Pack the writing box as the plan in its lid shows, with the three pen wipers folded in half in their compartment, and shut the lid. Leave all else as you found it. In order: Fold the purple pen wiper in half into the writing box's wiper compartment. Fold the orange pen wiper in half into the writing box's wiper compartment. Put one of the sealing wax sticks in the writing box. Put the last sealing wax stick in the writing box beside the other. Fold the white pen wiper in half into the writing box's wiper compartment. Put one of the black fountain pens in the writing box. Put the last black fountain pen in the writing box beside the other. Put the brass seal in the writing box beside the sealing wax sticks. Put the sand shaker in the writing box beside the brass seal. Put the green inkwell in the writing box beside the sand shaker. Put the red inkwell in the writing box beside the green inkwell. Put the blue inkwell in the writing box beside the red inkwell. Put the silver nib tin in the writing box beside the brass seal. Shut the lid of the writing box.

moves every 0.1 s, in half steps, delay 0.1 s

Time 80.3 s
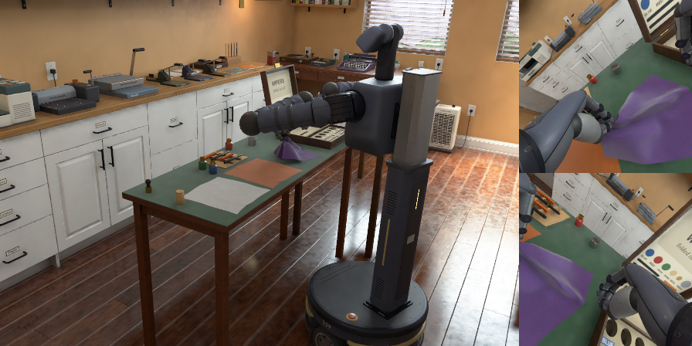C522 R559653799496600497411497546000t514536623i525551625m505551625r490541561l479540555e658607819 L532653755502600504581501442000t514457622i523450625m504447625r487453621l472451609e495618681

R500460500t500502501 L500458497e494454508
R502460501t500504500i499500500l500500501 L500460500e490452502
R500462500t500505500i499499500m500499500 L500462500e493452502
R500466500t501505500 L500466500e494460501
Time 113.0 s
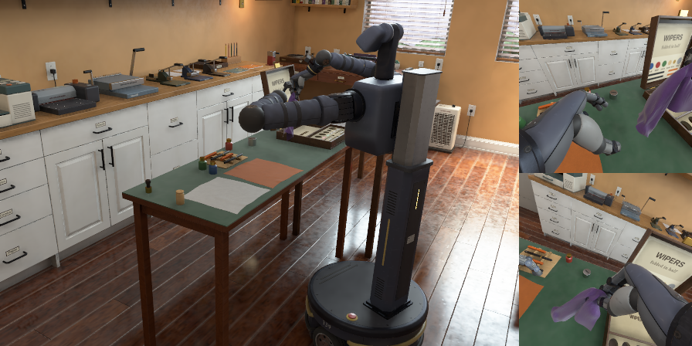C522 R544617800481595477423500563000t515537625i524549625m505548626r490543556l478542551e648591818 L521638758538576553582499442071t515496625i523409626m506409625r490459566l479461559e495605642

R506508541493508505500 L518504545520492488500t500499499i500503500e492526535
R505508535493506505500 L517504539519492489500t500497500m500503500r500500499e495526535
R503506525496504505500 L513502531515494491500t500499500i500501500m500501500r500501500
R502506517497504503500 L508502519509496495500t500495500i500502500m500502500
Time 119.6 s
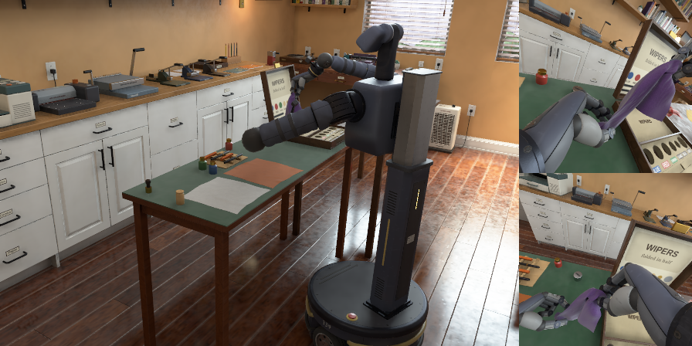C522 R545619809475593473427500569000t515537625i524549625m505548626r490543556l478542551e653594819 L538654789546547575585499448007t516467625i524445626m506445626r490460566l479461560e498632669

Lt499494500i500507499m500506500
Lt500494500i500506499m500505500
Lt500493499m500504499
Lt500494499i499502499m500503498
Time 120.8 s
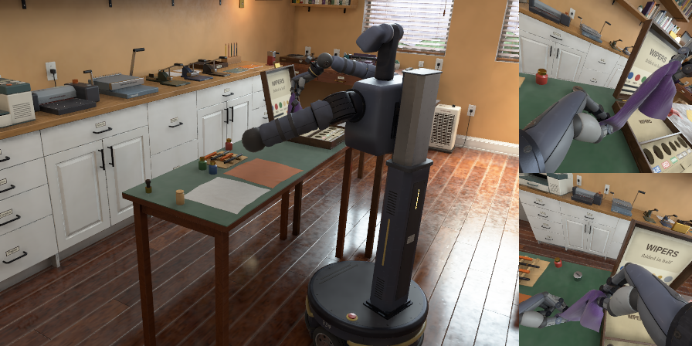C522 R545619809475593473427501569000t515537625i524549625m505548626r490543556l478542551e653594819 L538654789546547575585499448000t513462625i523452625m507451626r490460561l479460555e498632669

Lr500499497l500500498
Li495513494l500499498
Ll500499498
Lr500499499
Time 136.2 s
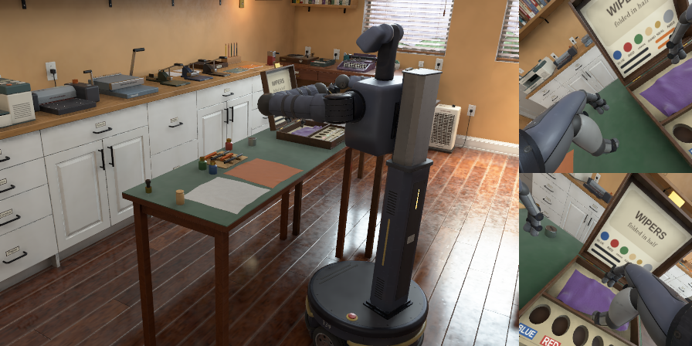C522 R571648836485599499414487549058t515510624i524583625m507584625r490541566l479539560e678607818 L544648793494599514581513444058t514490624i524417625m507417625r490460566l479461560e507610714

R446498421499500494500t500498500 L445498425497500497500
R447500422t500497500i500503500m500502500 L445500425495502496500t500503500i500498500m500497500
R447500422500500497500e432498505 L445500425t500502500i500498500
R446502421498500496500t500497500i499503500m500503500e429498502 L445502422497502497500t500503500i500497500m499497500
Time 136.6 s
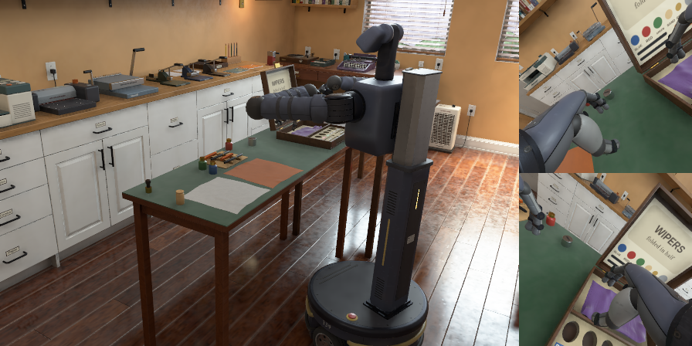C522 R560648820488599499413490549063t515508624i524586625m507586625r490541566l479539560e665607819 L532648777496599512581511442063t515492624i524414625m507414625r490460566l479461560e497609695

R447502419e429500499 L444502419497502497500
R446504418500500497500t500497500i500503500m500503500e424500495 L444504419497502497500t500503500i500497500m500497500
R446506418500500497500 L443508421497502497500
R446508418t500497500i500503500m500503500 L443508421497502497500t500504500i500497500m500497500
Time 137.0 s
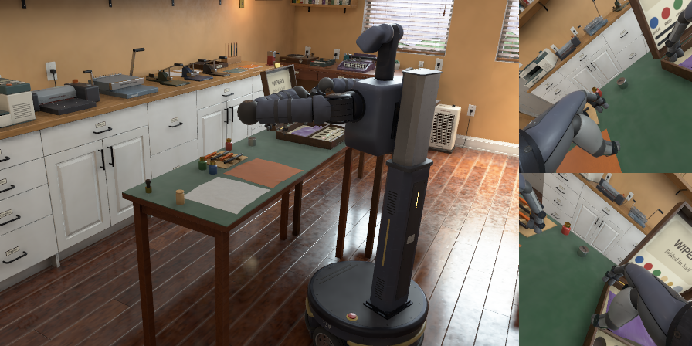C522 R548649803490600499413492549069t515505624i524589625m507589625r490541566l479539560e648607818 L520649760498599511580508441069t515495624i524411625m506411625r490460566l479461560e492608672

R447512416497500497500 L444510419t500503500
R447512416t500497500i500503500m500503500 L446512421498502499500t500503500i500497500m500497500e511482381
R448512417500502497500 L446512421497502497500
R449514420t500497500i500502500m500502500e418504465 L446512423497502497500t500502500i500498500m500498500
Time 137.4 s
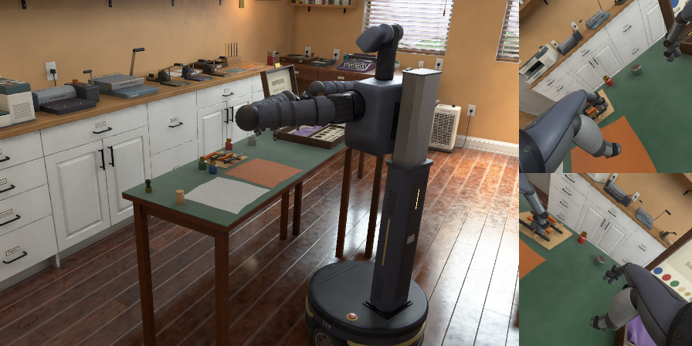C522 R537651785492600497413495550075t515502624i524592625m507592625r490541566l479539560e631610813 L508651743499600509580506440075t515498624i524408625m506408625r490460566l479461560e494605646

R450516421500500497500e425504463 L449516423
R452516426500500497500i500501500m500501500e424502457 L452518426498502499500t500502500i500499500m500499500
R455518425 L454518430t500501500i500499500
R458518428 L457520432497502500500
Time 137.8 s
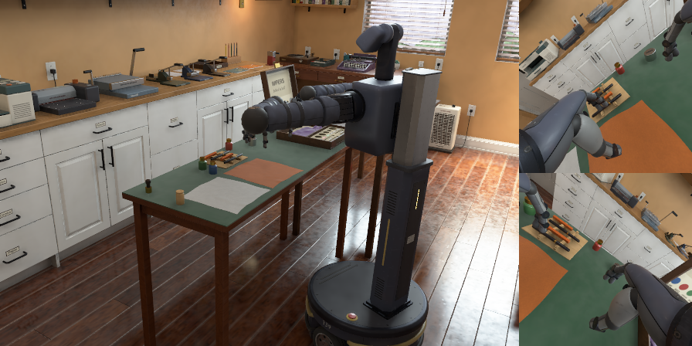C522 R526655768495600497414497550079t515499624i524594625m507594625r490541566l479539560e615611804 L498655726500600508579504438079t515501624i524406625m506406625r490460566l479461560e503602625

R468524425500502497500 L466524427496500499500
R479532421 L479532424496500499500
R494544415503500497500 L494542421497500500500
R507550418504500498500e462520454 L507550421496500502500
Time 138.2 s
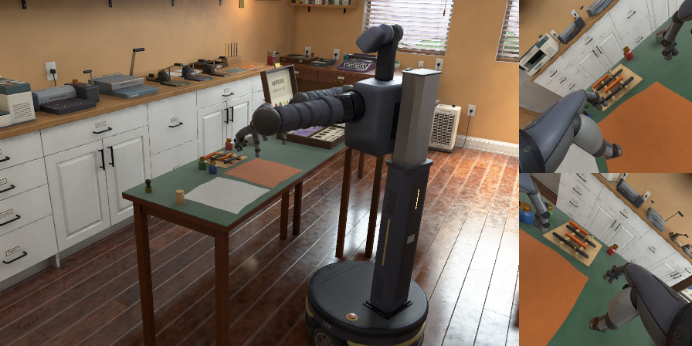C522 R520661752496600497414498551079t515499624i524594625m507594625r490541566l479539560e603615793 L491661711501600505578502438080t515501624i524406625m506406625r490460566l479461560e513598611

R514552432e476530463 L515552433
R515548450500500500500e492556468 L516550451
R512540469e502560476 L512538469
R508526483e504540485 L508524483
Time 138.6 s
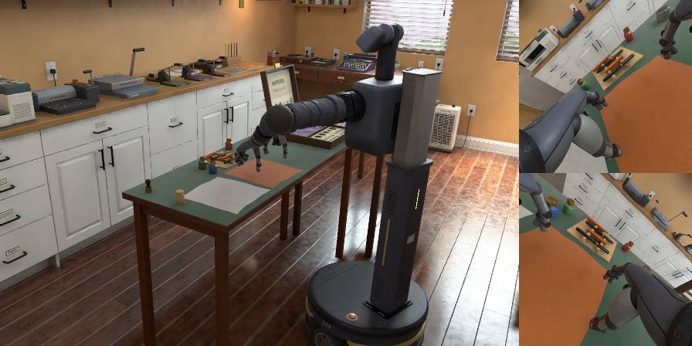C522 R523672739497600499414498551079t515499624i524594625m507594625r490541566l479539560e601624786 L494672698500600504578502438080t515501624i524406625m506406625r490460566l479461560e519594605

R503512493e502518494 L505512494
hold
L500500500
hold
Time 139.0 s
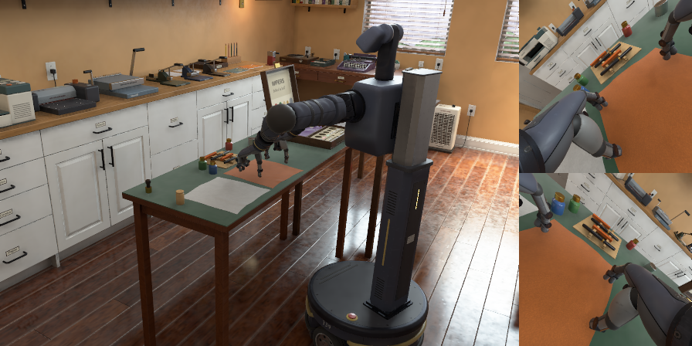C522 R523674737497600499414498551079t515499624i524594625m507594625r490541566l479539560e601627786 L495674696500600504578502438080t515501624i524406625m506406625r490460566l479461560e520594605

R502500501
R502502501 L500502500
R502506501 L500506500
R500512500 L500512500498502499500
R499516502 L499516502
R500518500498500499500 L499518502
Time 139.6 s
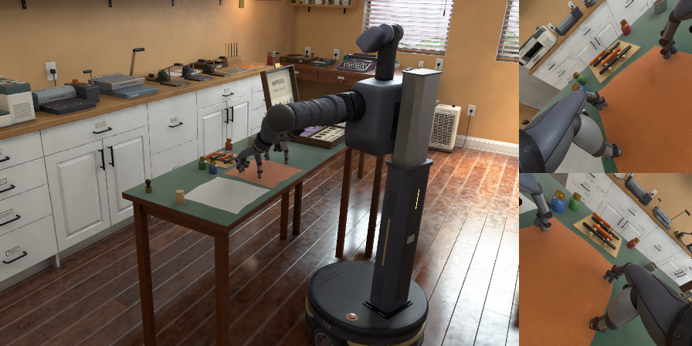C522 R523676737497600499414498551079t515499624i524594625m507594625r490541566l479539560e601628785 L495676696501600503578501437080t515501624i524406625m506406625r490460566l479461560e519594606

R502518501e507520495 L500518500
R502514501e509528492 L500514500
R502510501e506524492 L500508500
Re504514495 L500504500
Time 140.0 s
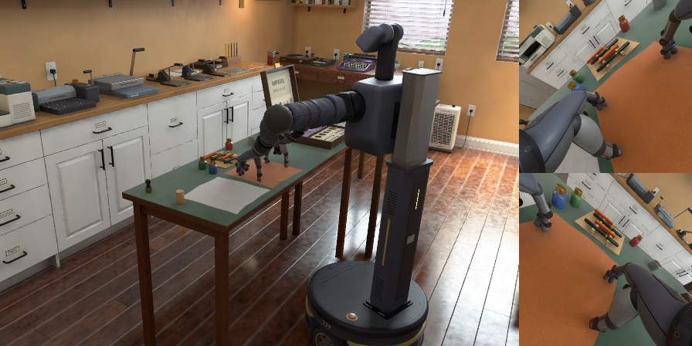C522 R523679737498600498414499551079t515499624i524594625m507594625r490541566l479539560e603632784 L495679696501600503578501437080t515501624i524406625m506406625r490460566l479461560e517595607

Rm499501500 L500504500498500499500
R499504502 Lm500499500
Lm500499501
Rt500504500i500496500m500496501 Lt500495500i500504500m500505501
Rt500512500i500488500m500488501 Lt500488500i500512500m500512501
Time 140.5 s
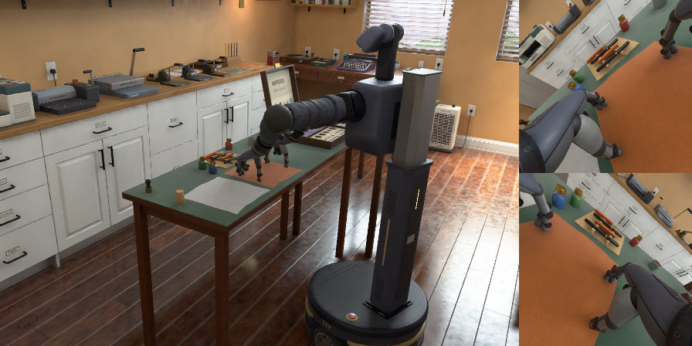C522 R523679737498600498414499551079t515499624i524594625m506594625r490541566l479539560e603633784 L495679696501600503578501437080t515501624i524406625m506406625r490460566l479461560e517595607

Ri500488500m500488500 Lt500488500i500512500m500512500
Rt500512500i500488500m500497500 Lt500488500i500512500m500499500
Rt500511500i500489500m500504500 Lt500489500i500511500m500497500
Rt500511500i500495500 Lt500489500i500505500
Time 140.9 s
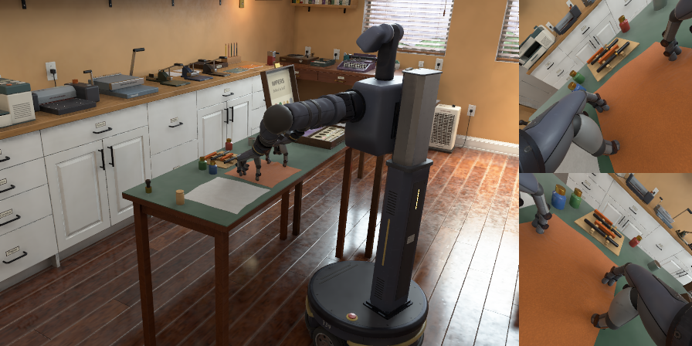C522 R523679737498600498414499551060t515508624i524579625m507588625r490541566l479539560e603633784 L495679696501600503578501437060t515491624i524421625m506410625r490460566l479461560e517595607

Rt501511500i500496500 Lt501489500i500505500
Rt501500500i500499500m500499500 Lt501495500m500505500l500500499
Rt501511499i499493499m500493499r500500499l500500499 Lt502484498i499509499m500511499r500500497l500500498
Rt502523496i499488497m500487498r500500497l501500497 Lt502472494i498513497m500517498l501500497
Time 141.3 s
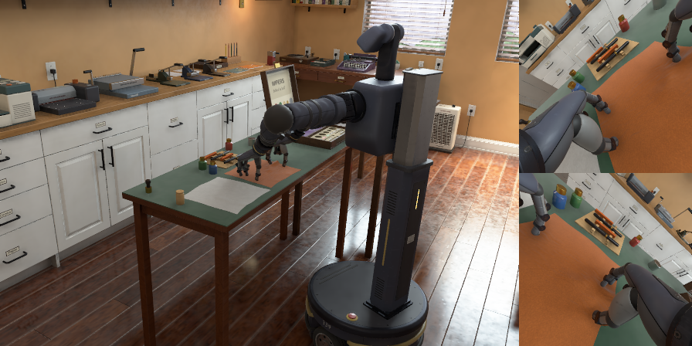C522 R524679737498600498414499551055t514512625i524573625m507589625r490541566l479539560e603633784 L495679696501600502578501437053t515487625i524428625m506410625r490460566l478461559e517595607

Rt503532493i499485496m499484497 Lt503469492i498514496m500517497r500500497
Rt503529493i499487497m499486498r500500497l501501497 Lt502477493i499513497m500515498r500500497l501499497
Rt501516495i499489498m500489498r500500497l501500497 Lt500493498i500508499r500500497
Rt500503500i500494500m500494500l501500498 Lt499503503i501503501m500504501r500500497l500500498
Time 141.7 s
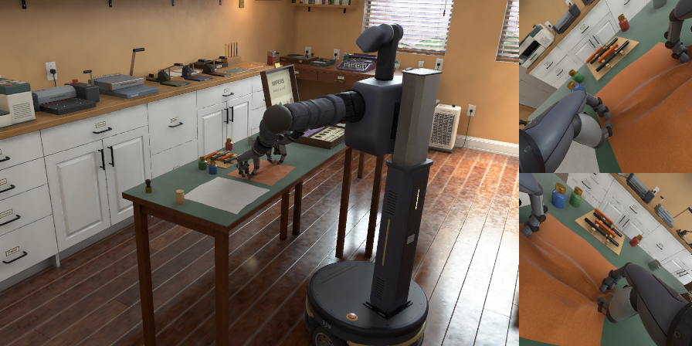C522 R523679738498600498414499551008t517542619i522558622m506571622r490541562l479539556e603633784 L494679696501600502578501437005t517456618i522443622m506429623r490460562l479460556e517595607

Rt499496502i500496500m500499501r500500497l500500498 Lt499506503m500501501r500500497l500500498
Rt499494503i500497501m500501502l500500498 Lt499507503i500502501l500500498
Rt499494503r500501497l500500498 Lt499506502m500500501r500499498l500499498
Rt499495502l500501498 Lt500505502i500500501
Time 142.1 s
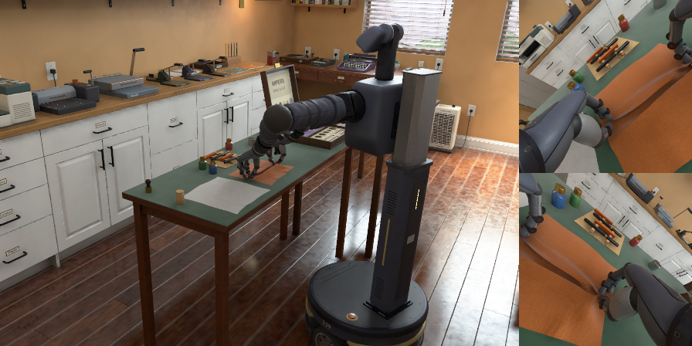C522 R523679738498600498414499551009t516538621i523555624m506569623r491540559l479539553e603633784 L495679696501600502578501437010t516463622i523446624m506431624r490460558l479460553e517595607

Rt500496502i500499501m500500501r499501499l500501500 Lt500504502r500498500l500499500
Rt500496501m500501501r499501501l500501501 Li501499501m500499501r500499502l500500502
Rt500497501i501500501r500500502l500500502 Lt500503501r500500503l500501503
Rr500500503l500500502 Lr500501503
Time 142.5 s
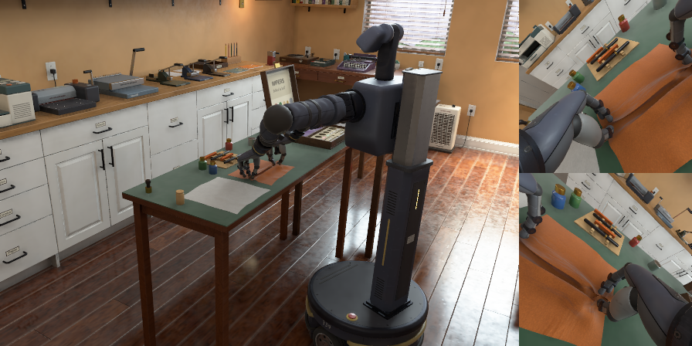C522 R523679737497600498414499551014t515533623i523554625m506569625r490542558l479540553e603633784 L495679696501600502578501437012t515465623i523446625m506431624r490458559l478459554e517595607

Rt500498501r500499503l500499503 Lr500501503l501501502
Rl500500502 Lt500503501
Rt500493502i501507502m500504501r500500502l501500502 Lt499509502i501493502m500495501r500500502l500500502
Rt500480502i501523503m500515501r500500502l501500502 Lt499522503i501476503m500485502r500500502l500500502
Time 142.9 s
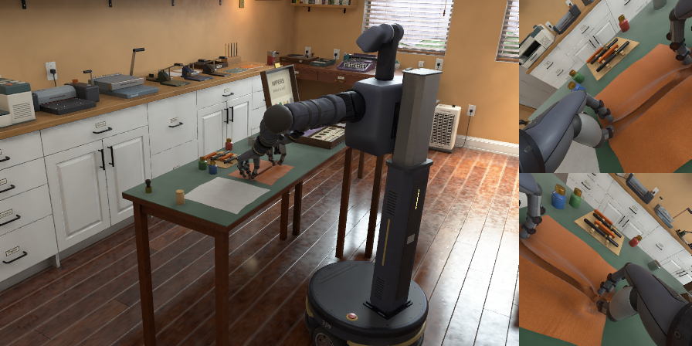C522 R523679737497600498414499551015t515532624i524554625m506570625r490541562l478540556e603633784 L495679696501600502578501437013t516466623i523445625m506430624r491460562l479460556e517595607

Rt500470501i502535501m500522501r500500502l500500502 Lt499532501i502464501m500477501l500501502
Rt500470500i500531500m500521500r500500502l500500502 Lt500531500i500468500m500479500r500500502l500500502
Rt500475498i498526497m500511499r500500502 Lt501527498i499473497m500485499l500500502
Rt500479497i498512497m500506499 Lt501524497i498477496m500492499r500500502
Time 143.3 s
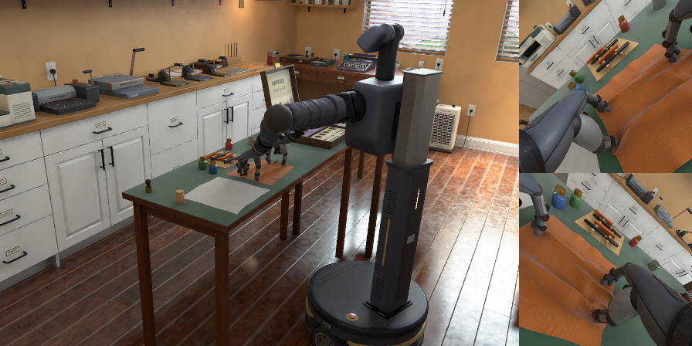C522 R523679738498600498414499551067t515509625i525589627m506592626r490541564l478540559e603633784 L495679696501600503578501437059t515487625i524420627m506407626r491460565l479461559e517595607

Rt500483497i500504499r500499501 Lt501523497i499475496m500499500
Ri501499500l500499501 Lt501517496i500481496m500503500
Rt500504501r500500501 Lt500506499i501503501m500501501
Ri500498501m501501501 Lt500489503i501512503m500503501r500500499l500500499
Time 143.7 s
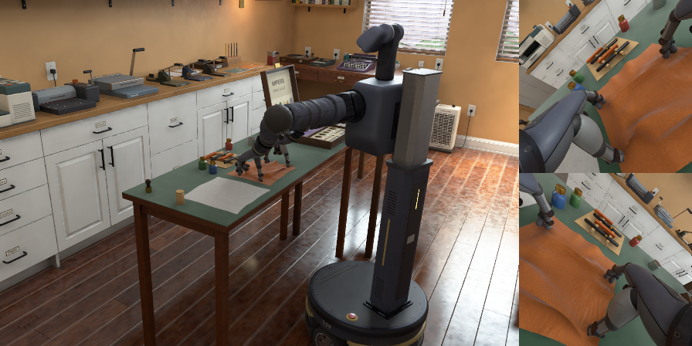C522 R523679737497600498414499551090t515489623i524595625m506594625r490540566l478539560e603633784 L495679696501600503578501437096t516512622i523395622m507403625r491460566l479461560e517595607

Rt500511503i500496501m500497501r500500499l501500499 Lt500479504i500515503m500506501r500500497l500500497
Rt500512502i499495501m500495501r500500497l501500497 Lt500474503i500513502m500509500l501500497
Rt500512501i500495500m500494500 Lt500476501i500509501m500510500r499500497
Rt500513501i500495500m500493500r500500497l501500497 Lt500482500r499500497l501499498
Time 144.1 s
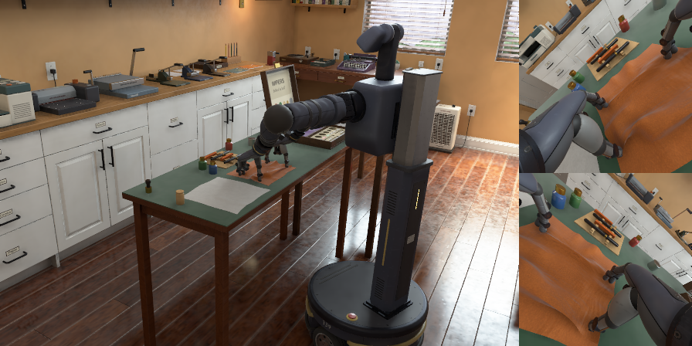C522 R524679737497600498414499551077t515499625i523591626m506593625r490540564l479539558e603633784 L495679696501600502578501437073t515498625i523412626m507408625r491460563l479461557e517595607

Rt500509501i500497500r500500497l501501497 Lt501489500m500503500r500500497l501500498
Rt500506500r500500497 Lt501495499i500500499r500500497l500500498
Rt500503500m500498500r500500497l500500498 Lt500497499r500500497l500500498
Rt500501500i500501500m500499500r500501498l500501498 Lt500497499r500499498l500499498
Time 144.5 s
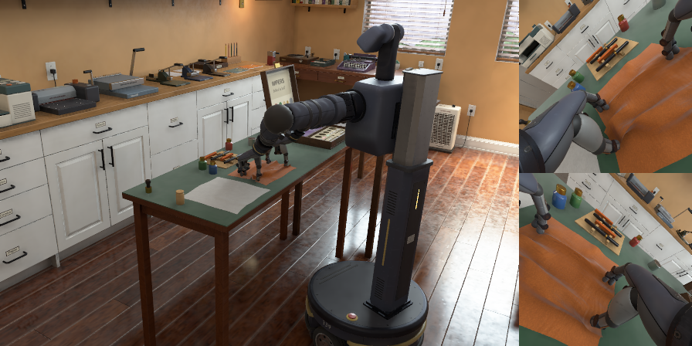C522 R524679737498600498414499551069t515503625i524587626m506589625r490540560l479540555e603633784 L495679696501600502578500437063t515492625i523415626m507412625r490460560l479460555e517595607

Rl500501500 Li500501500m500502500
Rt501500500r499501501 Li500502500r500499501l500500501
Ri500501499r499500503l500500502 Lt500501501i500498501m500498501
Rr500500503l500499503 Lt500510501i500489501m500489501r500501503l500501504
Rt500499500i500501500m500501500r500500503 Lt500517499i500481499m500482500r500502504l500501504
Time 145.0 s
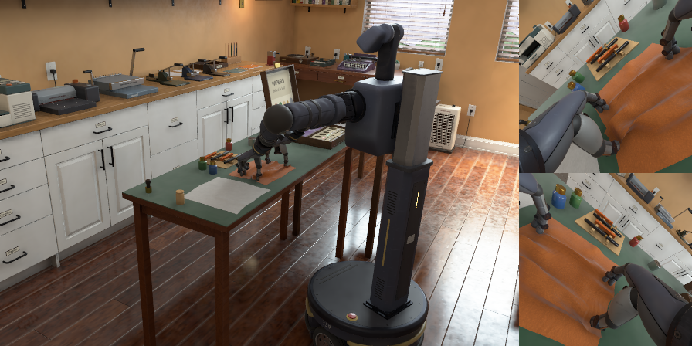C522 R523679737498600498414499551071t515502625i524588625m506588625r490541561l479540555e603633784 L495679696501600502578501437065t515493625i524414626m507413625r490459560l478460554e517595607

Rt500500499l500499502 Lt500519498i500486499m499482500l500500503
Rr500500502 Lt501517496i500492498m499485499r500500502
Rl501500501 Li500496499m499487499r500500502l501500502
Rt500501500i500499499m500499500 Lt500501500m499489499
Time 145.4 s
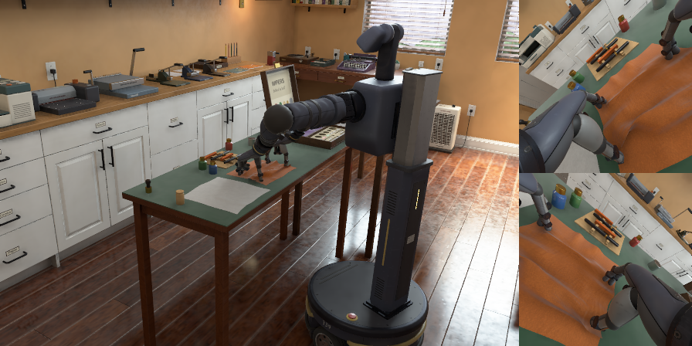C522 R524679737498600498414499551071t515502624i524589626m506589625r490541564l478539558e603633784 L495679696501600503578501437096t515514622i524398625m506396625r490460564l478460558e517595607

Ri500499500 Lt499498501m500493499r500500502
Ri500499500m500499501l500500501 Lm500495499r500499501
Ri500499500 Lm500498500
Rt500502500r500500501
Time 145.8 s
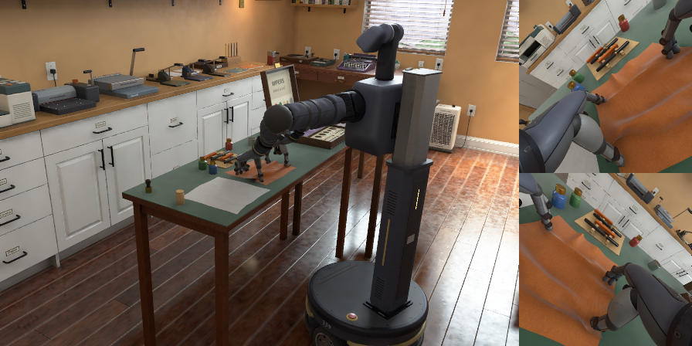C522 R523679737498600498414499551070t515502624i524588625m506588625r490541564l479539559e603633784 L495679696501600503578501437096t515513623i524395624m506389625r490460566l479461560e517595607

Rm500499500 Lm500501500
Ri500499500 Lm500502500
R500498500t500502500m500498500 L500494500m500502500
R500490500 L500486500500500500500m500503501
R500482500i500499500 L499478502m500503501
R499478502t500496500i500507500m500507500r500499501l500500501 L500478500
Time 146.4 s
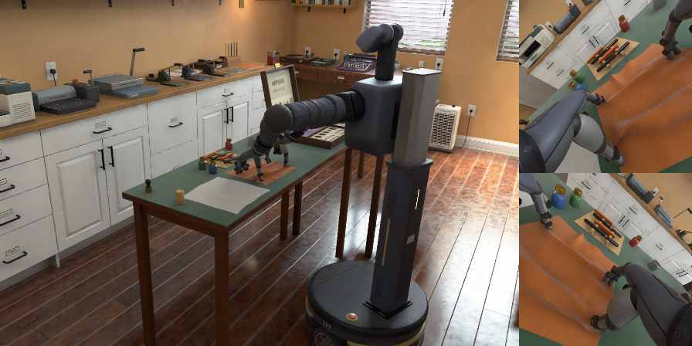C522 R523678737498600498414499551067t515504624i524586625m506586625r490541565l479539559e603632784 L495677696501600502578501437096t515513623i524395624m506392625r490460566l479461560e518594606

R499484502t500495500i500508500m500509500 L500486500502500501500
Rm500507500 Lm500501500
hold
hold
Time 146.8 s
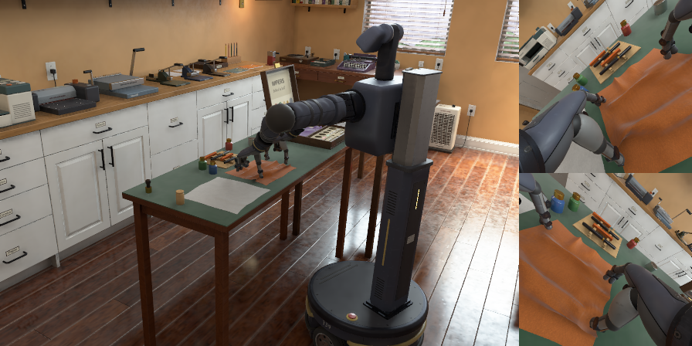C522 R523675738498600498414499551079t515500624i524594625m506594625r490540566l478539560e602631784 L494675696500600503578502437096t515513623i524394624m506393625r490460566l479461560e519594605

Rt500503500i500497500m500497500 L502498501t500497501i500503501m500503500
R500500500t501507501r500500499 L500498503t500496501i500502501m500502500
R498498499t500505500i500496500m500497500r500501500 Lt500487504i500506502m500507501r500500498l500500498
Rt500506500i500497500m500498500 Lt500494501i500507500m500506500r499500500l500501500
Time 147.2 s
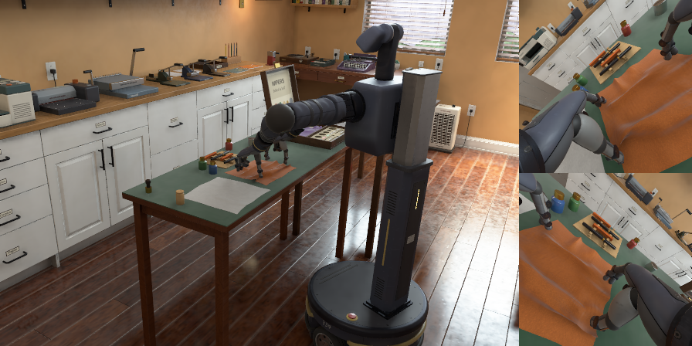C522 R523675737498600498414499551071t515505625i523591625m506591625r490540566l478539560e602631784 L495675697500600503578502437094t515507624i524398626m506397626r490460565l479461559e519594606

Rt500514500i500493501m500493500r500500498l501500498 L499498502500498500500t500496500i500509500m500510500r500500501
R499500502t500505500i500494500m500495500r500499500l501500500 Lt500496499i500508499m500510499r500500501l500500501
R499500502502500501500m500495500 Lt500499500i500498500m500501500
R497498500t500501500i500496500m500495500r500500501l500500501 Lt500489501i500503501m500504500r500500498l500499498
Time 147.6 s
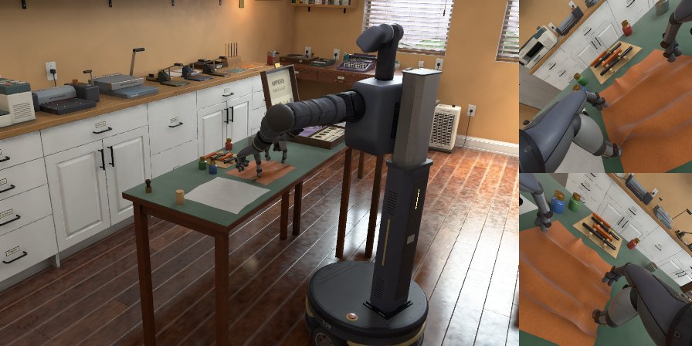C522 R523675738498600498414499551057t515512624i523584625m506585625r490540566l479539559e602631784 L494675697500600503579502438078t515501625i524407626m506407625r490460566l479461560e519594606

Rt500502500i500496500m500495500 Lt500495500i500506500m500505500r499500500l501500500
Rt500504500i500495500m500495500 L500500503t500492499i500509499m500511500r500500501
Rt500504500i500495500m500495500 Lt500494499i500507499m500511500l500500501
R500498500t500504500i500498500m500498500 L499498502t500491500i500510500
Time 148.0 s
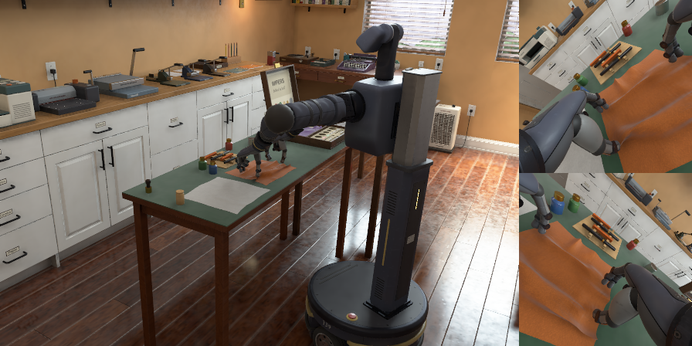C522 R522675738497600499414498551048t515516624i523578625m506579625r490540566l479539560e602631784 L494675697500600503578502438060t515491625i523415625m506417626r490460566l479461560e518594606

Rt501513498i500493499m500494499r500501498l500500498 L499498502t500490500i500510500m500505500
R497498500t500504500i500495500m500495500r500501500l500499500 Lt500490500m500505500
Rt500503500i500495500r500500501l500500501 Lt500491500i500505500m500505500
Rt499497500i500500501l500500501 Lt500497500i500505500m500505500
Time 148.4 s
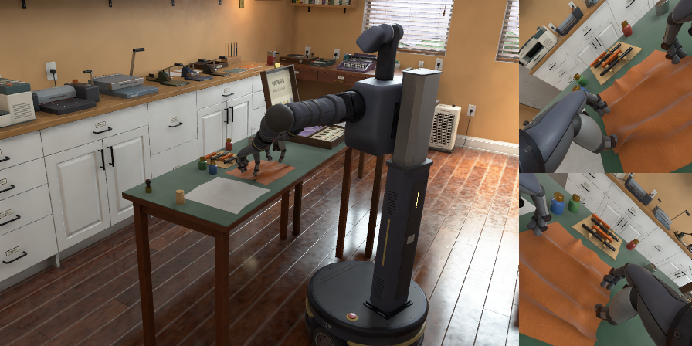C522 R522674738497600499414498551035t515523624i523572625m506573625r490541566l479539560e602631784 L494674697500600503578502438040t515480625i523425625m506424626r490460566l479461560e518594606

Rt500507499i500497499m500497499r500500499l500501499 Lt500497500m500505500
Rt500501500i500498500m500497500r499500500l501500500 Lt501494499i500503499m500504499r500500499l500500499
Rt500504500i500496500m500497500r500500499l500500499 Lt500499500i500501500m500502500r499500500l501500500
Rt500497501i500500501m500499501r500500501l500500501
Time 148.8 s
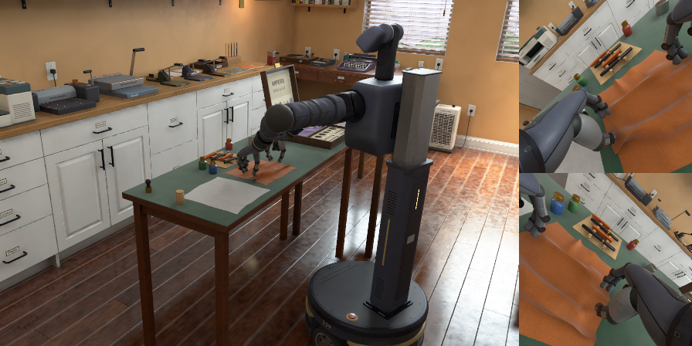C522 R522674738497600499414498551029t515526624i523569625m506570625r490540566l479539559e602631784 L494674697500600503578502438030t515475624i523430625m506429625r490460566l479461559e518594606

Ri500501500
hold
Rt500499500 Lr501500500
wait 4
R500502500 L499502502
R500506500 L500504503
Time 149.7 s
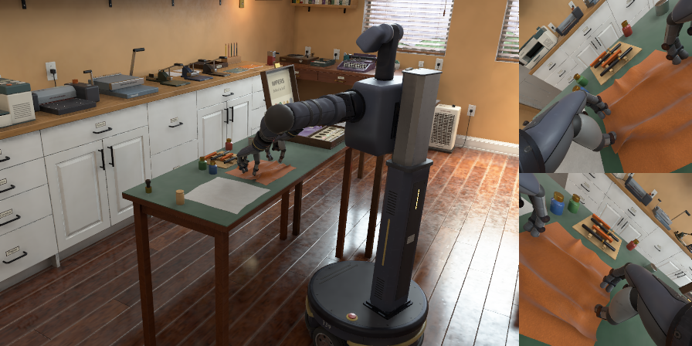C522 R522675738497600499414498551032t515523624i523570625m506570626r490540566l478539560e602631784 L494674697500600503579502438033t515477625i523430625m506429625r491460566l479461560e518594606

R500510500 L502510501
R500514500 L500516500
R500518500 L500518500
R500518500 L500516500
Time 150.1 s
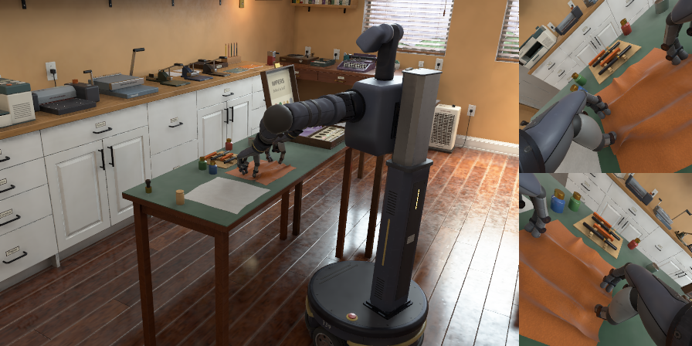C522 R522677738497600499414498551032t515523624i523570625m506570626r490540566l478539560e602632783 L494677698500600503579502438033t515477625i523430625m506429625r491460566l479461560e517595607

R500512500500498500500 L500512500
R500508500 L500508500
L500506500
hold
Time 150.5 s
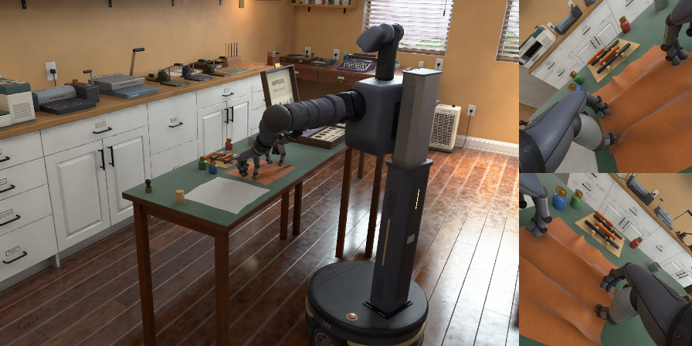C522 R522679737497600499413498550032t515523624i523570625m506570626r490540566l478539560e602633783 L494679698500600503578502438032t514477625i523430625m506429625r491460566l479461560e516595608

Lt501500500
hold
Rt500504500i500496500m500495499 Lt501495500i500504500m500505500
Ri500495500m500494500 Li500505500
Rt500505500i500495500 Li500505500m500506500
Rt500505500i500495500m500495500 Lt501494500i500505500m500506500
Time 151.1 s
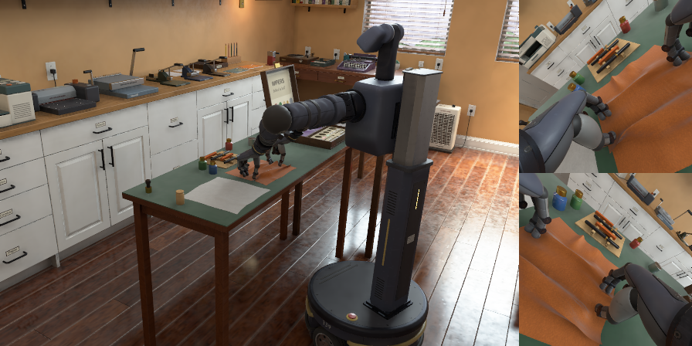C522 R522679737497600499413498550026t515525624i523566625m506565626r490540566l478539560e602633783 L494679698500600503578502438026t514476625i523434625m506434626r491460566l479461560e516596608

Rt500505500i500495500m500494500 Lt501493500i500505500m500506500
Rt500501500i500495500m500494500 Li500505500m500506500
Ri500495500m500494500 Lt501498499i500506500m500506500
Ri500494500m500494500 Li500506500m500506500
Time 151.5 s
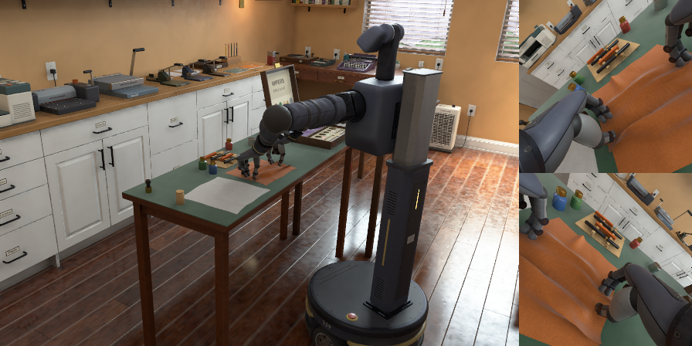C522 R522679737497600499413498550019t515525625i524560626m506560626r490540566l478539560e602633783 L494679698501600503578501438019t514475625i524441626m506441626r491460566l479461560e516595608

Ri500494500m500499500 Li500506500m500506500
Ri500494500 Li500506500m500506500
Ri500494500 Li500506500m500501500
Ri500493499m500501500 Li500507499m500499499
